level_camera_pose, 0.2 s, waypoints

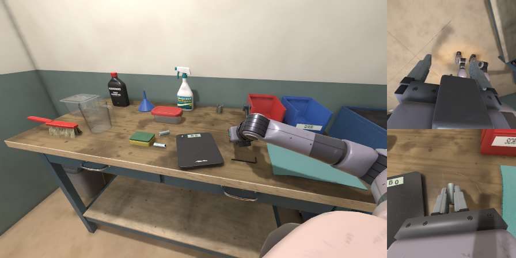R 177 341 526, 1 66 75, 100 -8 5, 17. L -539 229 73, 0 100 0, 85 0 53, 94. Camera 1290, 0 49 87, 100 0 0
R544585382501566575600492505017 L365557268500600500585500553094

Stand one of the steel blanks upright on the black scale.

R539580381499569572591470529000
